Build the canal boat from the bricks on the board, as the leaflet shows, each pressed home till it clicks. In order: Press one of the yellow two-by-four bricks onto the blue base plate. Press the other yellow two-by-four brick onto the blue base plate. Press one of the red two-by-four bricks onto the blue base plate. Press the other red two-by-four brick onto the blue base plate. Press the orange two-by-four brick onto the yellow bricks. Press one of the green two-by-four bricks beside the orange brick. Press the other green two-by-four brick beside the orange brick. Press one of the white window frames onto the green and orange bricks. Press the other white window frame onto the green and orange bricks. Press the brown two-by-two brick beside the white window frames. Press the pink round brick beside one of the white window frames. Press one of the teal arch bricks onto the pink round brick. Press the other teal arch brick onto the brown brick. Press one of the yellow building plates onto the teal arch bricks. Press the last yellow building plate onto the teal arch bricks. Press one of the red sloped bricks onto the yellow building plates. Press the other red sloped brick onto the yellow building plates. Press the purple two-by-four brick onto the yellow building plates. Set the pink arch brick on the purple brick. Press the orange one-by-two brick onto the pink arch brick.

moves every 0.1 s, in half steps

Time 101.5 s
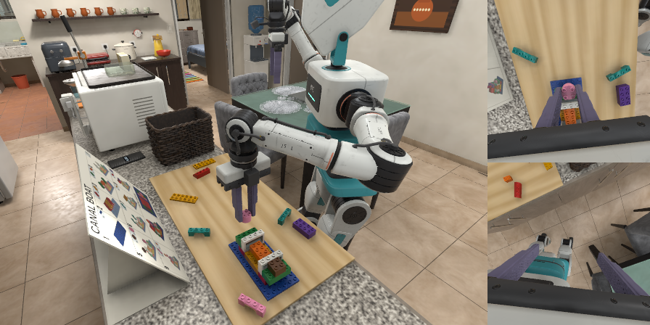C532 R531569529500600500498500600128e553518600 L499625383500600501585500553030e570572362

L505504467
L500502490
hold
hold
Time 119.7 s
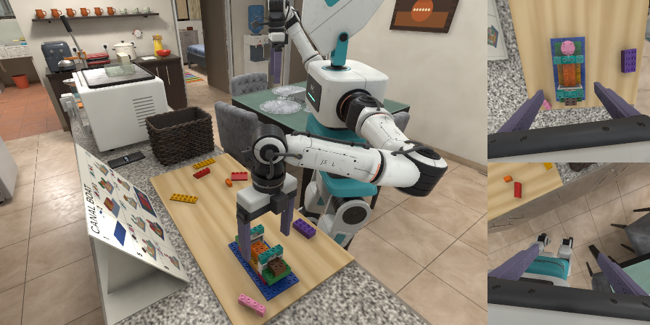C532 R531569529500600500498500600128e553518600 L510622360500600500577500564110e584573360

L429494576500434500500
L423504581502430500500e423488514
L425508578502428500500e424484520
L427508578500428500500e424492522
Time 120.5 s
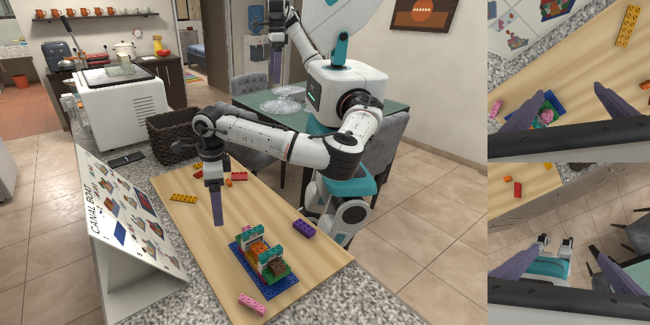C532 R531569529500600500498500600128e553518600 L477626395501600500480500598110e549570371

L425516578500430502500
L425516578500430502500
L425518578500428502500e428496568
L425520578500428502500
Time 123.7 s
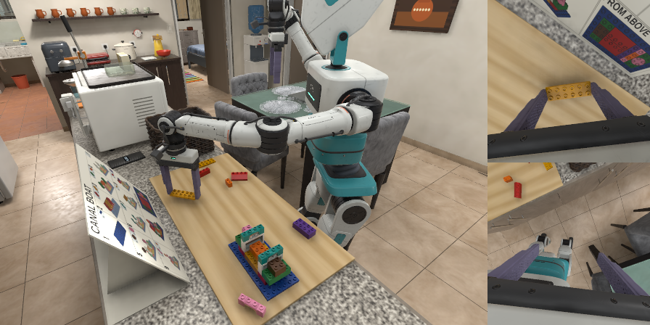C532 R531569530500600500498500600128e552517600 L445641430499600500404499527095e518574406

L564452429500522498500e553480409
L571460420502526498500
L573466420502526498500
L574470418500526498500
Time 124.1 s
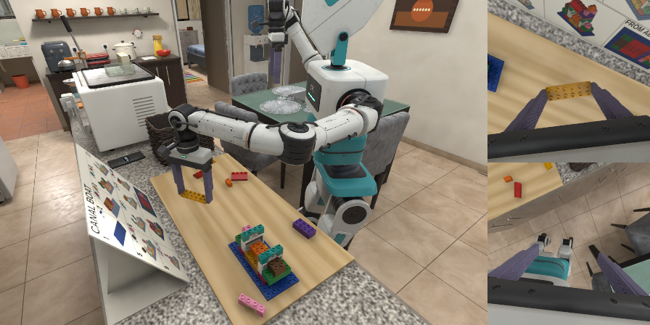C532 R531569529500600500498500600128e552518600 L459631414499600500410499543095e531571386

L574472418500526498500
L572476418500526498500
L574478418500528498500
L574480418500528498500
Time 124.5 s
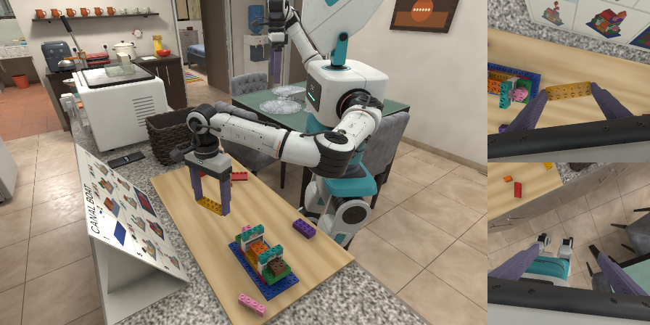C532 R531569529500600500498500600128e553518600 L475625396499600500420500560095e548571372

L574482418500526498500
L574484416500526498500
L574486416500526498500
L574488418500526500500
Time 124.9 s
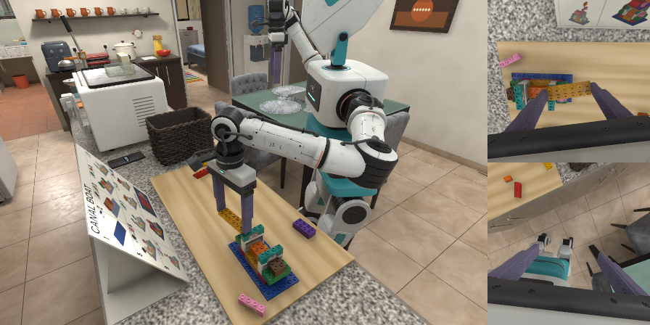C532 R531569530500600500498500600128e552518600 L493621376500600500436500577095e565571364

L565492425500524500500
L552498441500520498500
L533502463500512498500
L514502484
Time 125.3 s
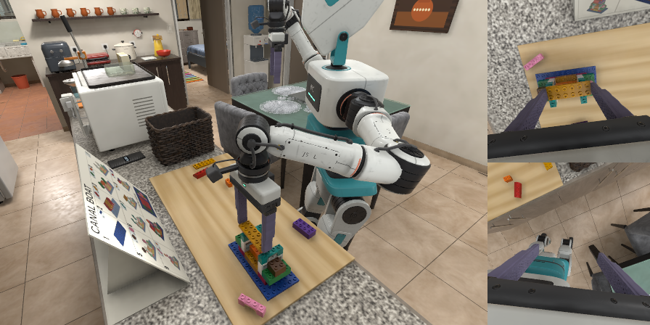C532 R531569529500600500498500600128e553518600 L504620363500600501447499585095e577572361

hold
L500500500498500500500
hold
hold
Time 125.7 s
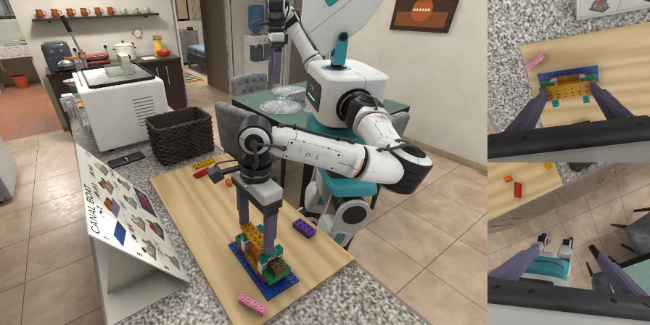C532 R531569530500600500498500600128e553518600 L505620362500600500448500585095e577572361

L500508500
L502516498
L502516498
L500512500
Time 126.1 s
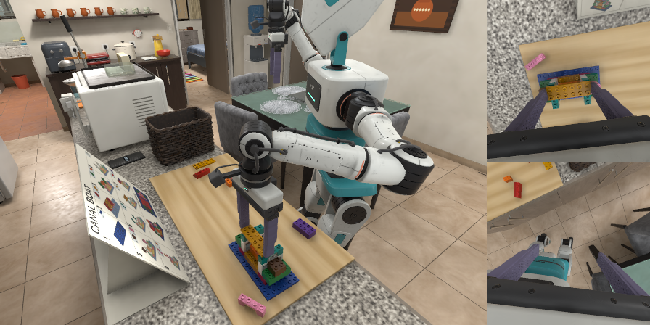C532 R531569530500600500498500600128e553518600 L505622362500600500448500585095e578572361

L500510500
L500508500
hold
L500504500
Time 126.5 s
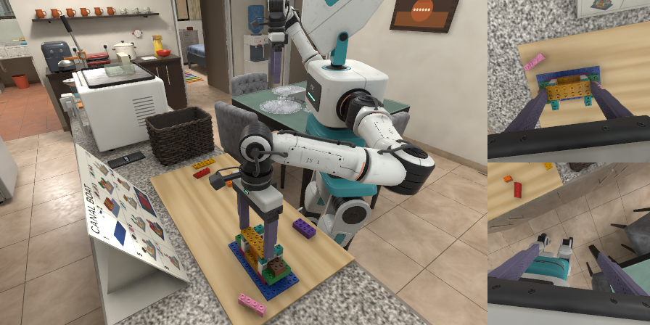C532 R531569530500600500498500600128e553518600 L505624362499600500448500585095e579573361

hold
hold
L500510500
L500514500
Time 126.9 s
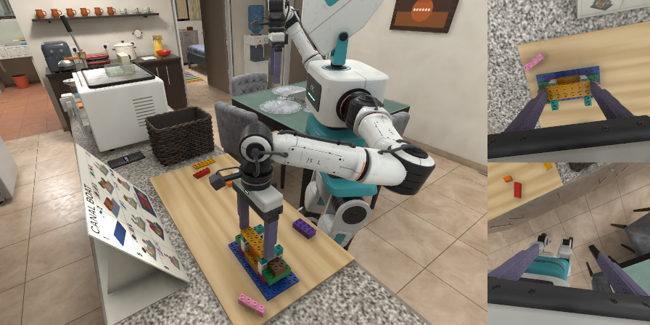C532 R531569530500600500498500600128e552518600 L505624362499600500448499585095e579573361

L500516500
L500518500
hold
hold
L500510500
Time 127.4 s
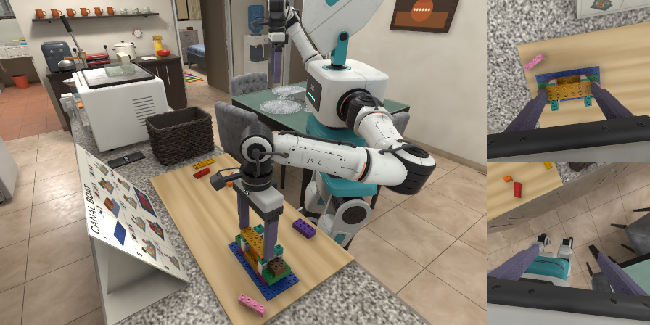C532 R531569530500600500498500600128e553518600 L505624362499600500448499585095e579573361

L500506500
hold
hold
L500510500
L500514500
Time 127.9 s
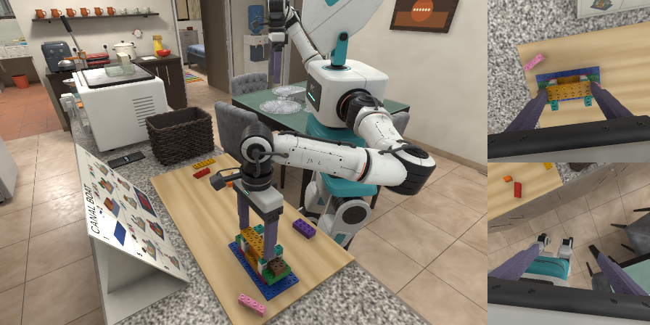C532 R531569530500600500498500600128e553518600 L505624362499600500448499585095e579573361

L500518500
L500522500
hold
hold
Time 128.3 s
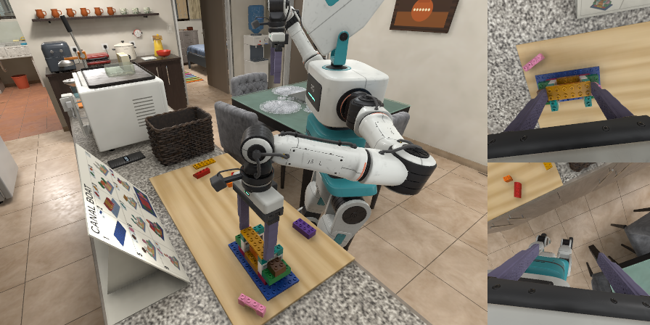C532 R531569530500600500498500600128e553518600 L505625362498600501448499585095e579573361

L502510500
L502502500
hold
L500500500
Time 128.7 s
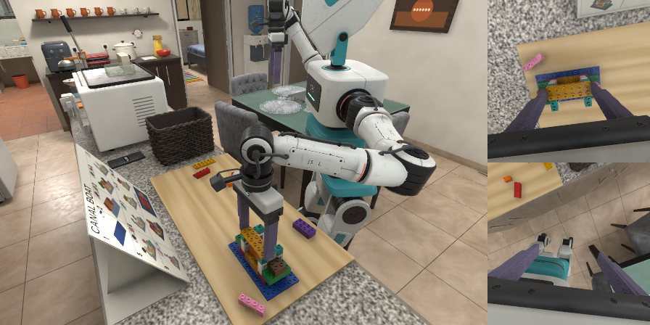C532 R531569530500600500498500600128e553518600 L505625362499600501448499585095e579573361

hold
hold
L500508498
L502514500
